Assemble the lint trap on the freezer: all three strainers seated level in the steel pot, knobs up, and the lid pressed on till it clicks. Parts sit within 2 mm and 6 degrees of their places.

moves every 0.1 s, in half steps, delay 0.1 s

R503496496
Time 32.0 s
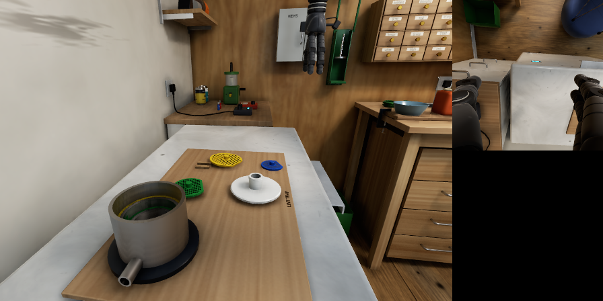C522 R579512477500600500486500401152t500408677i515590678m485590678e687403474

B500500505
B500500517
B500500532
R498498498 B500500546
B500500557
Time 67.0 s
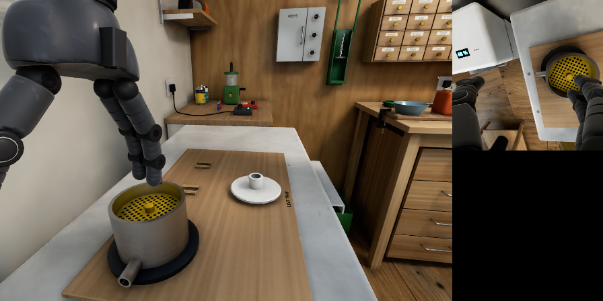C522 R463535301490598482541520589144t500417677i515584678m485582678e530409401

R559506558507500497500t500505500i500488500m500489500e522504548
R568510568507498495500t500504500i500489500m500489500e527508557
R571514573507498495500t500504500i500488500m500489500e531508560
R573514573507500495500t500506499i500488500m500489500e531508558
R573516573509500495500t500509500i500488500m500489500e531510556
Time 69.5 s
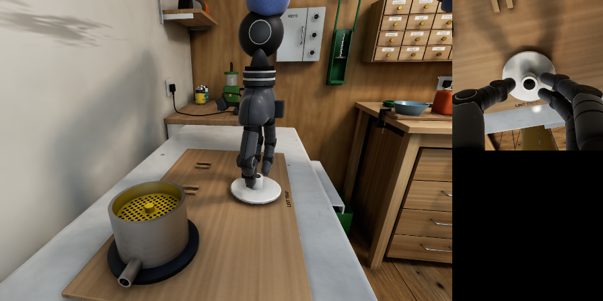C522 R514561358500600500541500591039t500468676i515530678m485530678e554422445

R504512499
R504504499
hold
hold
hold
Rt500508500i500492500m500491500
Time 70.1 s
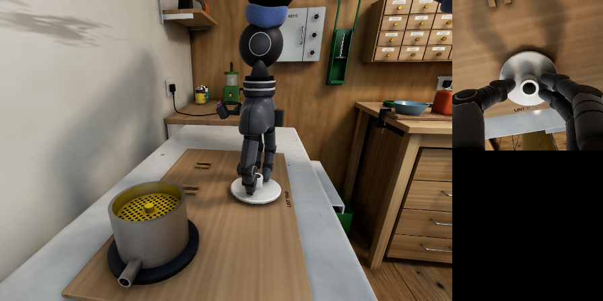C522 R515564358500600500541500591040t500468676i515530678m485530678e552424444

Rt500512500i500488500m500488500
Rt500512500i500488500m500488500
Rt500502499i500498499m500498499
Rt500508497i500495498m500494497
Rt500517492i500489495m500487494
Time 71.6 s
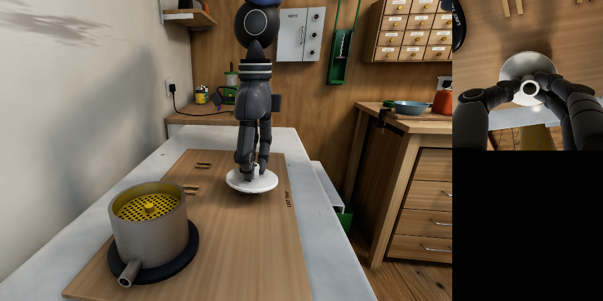C522 R511555354500600500536500593018t500479675i515520677m485519678e553420443

R434434434502472500500e469454432
R430440432500470500500
R430446432498470500500
R429452429500470500500e462474423
R429460427500470502500e452506437
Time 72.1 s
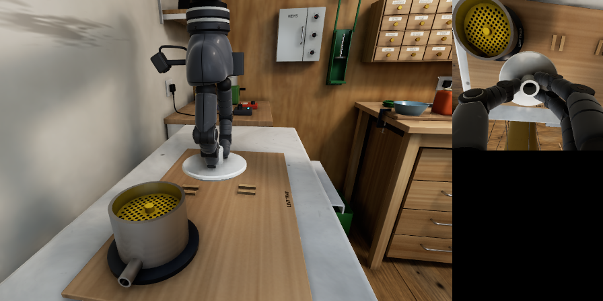C522 R491539336501600500509500600018t500479675i515519677m485519678e546406422

R436482435500474502500e452520447
R448500449498480502500e460514449
R469510465498488502500e471510465
R486514484500494502500e483512483
R499510496
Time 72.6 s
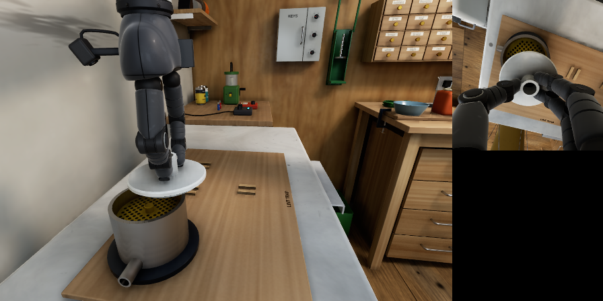C522 R477537321501600500490500599017t500479675i515519677m485519678e535406406

hold
hold
R502496498
R498498498
R485500491502500500500
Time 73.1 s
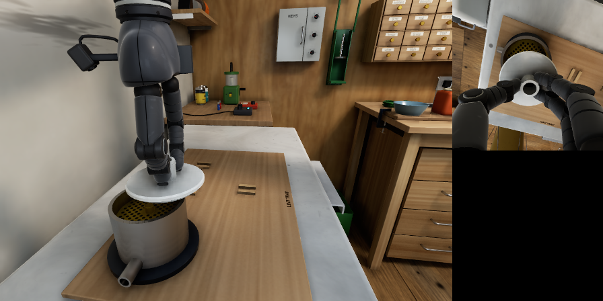C522 R477538321500600500489500599017t500479675i515519677m485519678e534407405

R472504485e473522479
R470510483504500501500e465540488
R479518490e471536489
R491514494
R501506496
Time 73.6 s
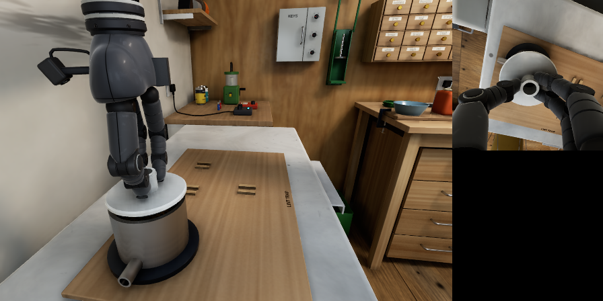C522 R470542319500600502489498599017t500479675i515519677m485519678e528412401

R504504499
R504506499
hold
hold
R502496498
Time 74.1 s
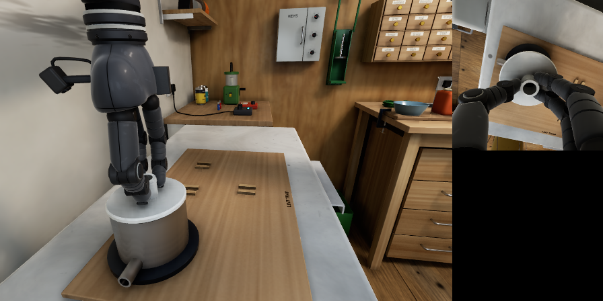C522 R470544318500600502489498599017t500479675i515519677m485519678e528413400

hold
R502498498
R502502498
R502508498
R502510498
R502514498
R502516500
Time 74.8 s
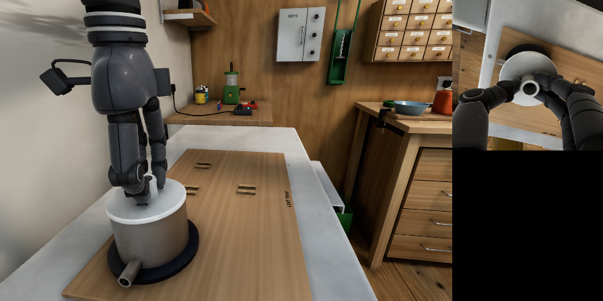C522 R470545318500600502489498599017t500480675i515520677m485519677e527414400

R502518500
hold
R502518500
hold
hold
R502510500
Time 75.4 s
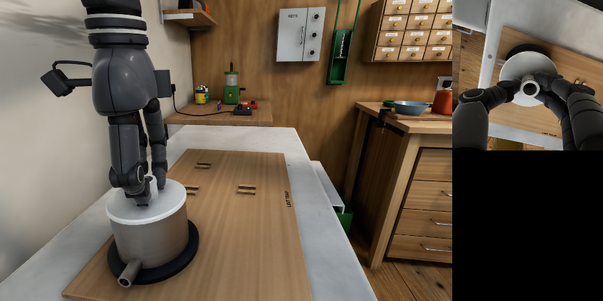C522 R470545318500600502489498599017t500480675i515520677m485520677e527414400

R502504500
R502500498
R502496498
R502494498
R502492498
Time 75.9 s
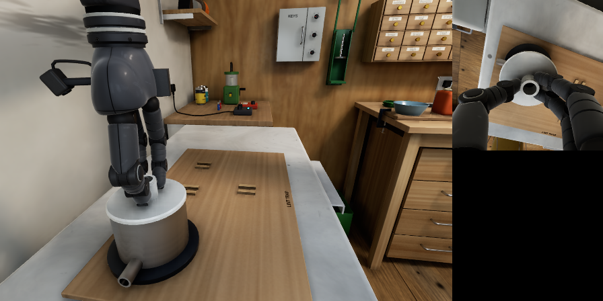C522 R470545319500600502489498599017t500480675i515519677m485519678e527413400

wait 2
R502496498t500511496i500492497m500491497
Rt500500499i500499500m500499500
Rt500499500i500501500m500501500
Rt500498500i500503500m500503500
Rt500497500i500504500m500504500
R502496498t500492500i500508500m500509500
R502490498t500483500i500516500m500519499
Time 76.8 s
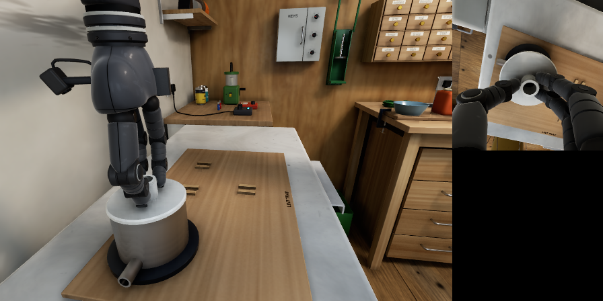C522 R470544319500600502489498599024t500476676i515523678m485523678e528413400

R502482498t500485501i500515500m500516500e499502504
R504464499i500511500m500510500e505494505
R504444501t500496500e513482504
R509424497t500498500e522470504
R517414497e528464503
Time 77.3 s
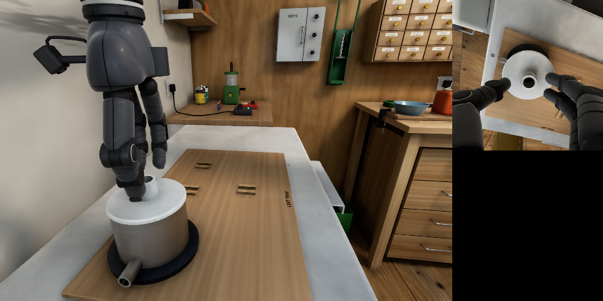C522 R470537319500600502489498599058t500459677i515540678m485540678e530410401

R527414496e530462505
R533420495e529466507
R535436496e523474508
R531456495
R519476497
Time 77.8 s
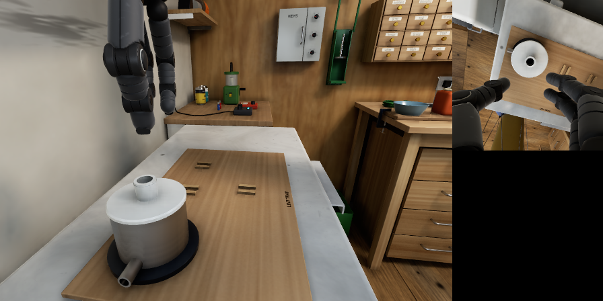C522 R477516318499600502489498599060t500458677i515540678m485540678e539400404

R509492497
hold
hold
hold
hold
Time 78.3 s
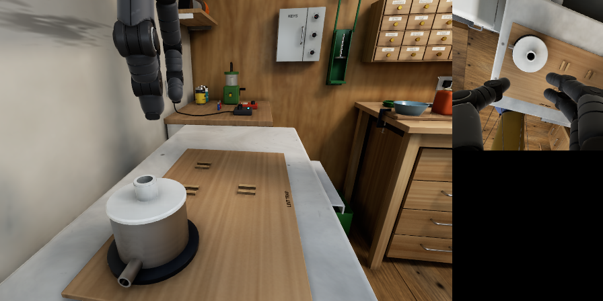C522 R479513318500600502489498599060t500458677i515540678m485540678e540398404

hold
hold
hold
hold
hold
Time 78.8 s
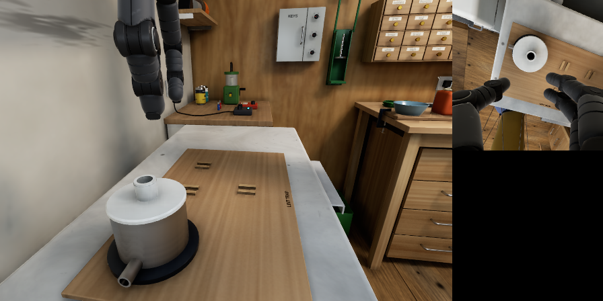C522 R479513318500600502489498599060t500458677i515540678m485540678e540398404

hold
hold
hold
hold
hold
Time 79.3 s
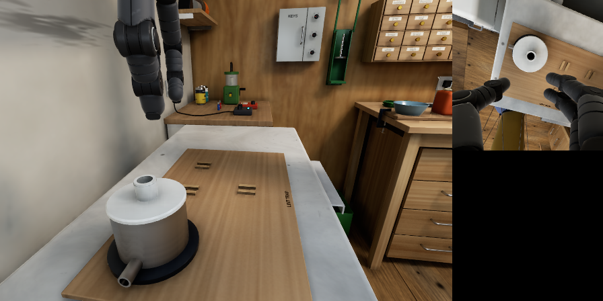C522 R479513318500600502489498599060t500458677i515540678m485540678e540398404

done
